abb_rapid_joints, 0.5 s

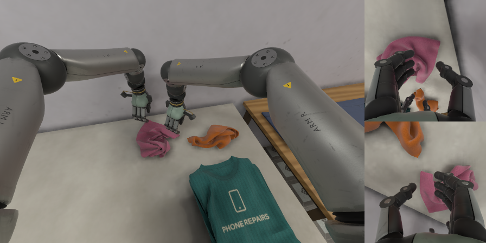R joints 100 -5 -122 60 -65 25 13, 611 23 101, 0 0 -100, -83 56 0, 38, tips 0 -28 145, 23 27 147, 0 27 147, -23 28 146. L joints 102 14 -128 60 -64 27 -59, 676 190 114, 1 0 -100, 96 -29 1, 46, tips 0 33 145, 23 -31 147, 0 -31 147, -23 -31 146. Torso joints 739. Base. Head 0 48. Camera 136 1 664, 67 0 -75, 0 -100 0
T_ROB_R: MoveAbsJ [100.4,-5.5,-121.7,60.4,-65.4,24.7,12.6], vmax, fine, tool0;
T_ROB_R: g_MoveTo 37.8;
T_ROB_R: Set_thumb [0.0,-28.4,145.0];
T_ROB_R: Set_index [23.0,27.1,146.7];
T_ROB_R: Set_middle [0.0,27.1,146.6];
T_ROB_R: Set_ring [-23.0,27.5,146.4];
T_ROB_L: MoveAbsJ [102.5,14.2,-127.9,59.5,-64.4,27.4,-59.0], vmax, fine, tool0;
T_ROB_L: g_MoveTo 45.6;
T_ROB_L: Set_thumb [0.0,32.7,145.2];
T_ROB_L: Set_index [23.0,-30.9,146.8];
T_ROB_L: Set_middle [0.0,-30.7,146.6];
T_ROB_L: Set_ring [-23.0,-30.9,146.4];
Set_torso [739.4];
Set_base [0.0,0.0,0.0];
Set_head [-0.1,48.0];

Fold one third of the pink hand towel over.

T_ROB_R: MoveAbsJ [95.0,-12.1,-125.7,47.6,-64.1,28.0,11.0], vmax, fine, tool0;
T_ROB_R: g_MoveTo 36.3;
T_ROB_R: Set_thumb [0.0,-27.4,145.0];
T_ROB_R: Set_index [23.0,26.9,146.9];
T_ROB_R: Set_middle [0.0,27.0,146.6];
T_ROB_R: Set_ring [-23.0,26.9,146.4];
T_ROB_L: MoveAbsJ [96.4,8.1,-127.3,46.4,-66.1,29.2,-70.9], vmax, fine, tool0;
T_ROB_L: g_MoveTo 44.3;
T_ROB_L: Set_thumb [0.0,32.2,145.2];
T_ROB_L: Set_index [23.0,-30.7,146.8];
T_ROB_L: Set_middle [0.0,-30.3,146.6];
T_ROB_L: Set_ring [-23.0,-30.7,146.4];
